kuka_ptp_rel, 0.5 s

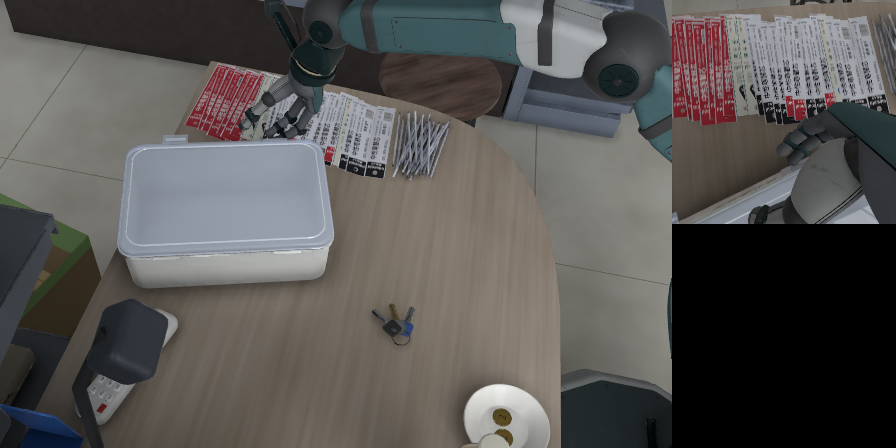R joints 13 51 56 57 126, 779 -141 112, 65 35 -67, -42 -57 -71, 57, tips 15 11 124, 21 82 125, 4 83 125. Torso joints 485. Camera 556 653 871, 8 -64 -76, -98 -19 6

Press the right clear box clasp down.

PTP_REL {A1 -0.03, A2 2.62, A3 -4.96, A4 1.79, A5 -0.50}
GRIP(57.3)
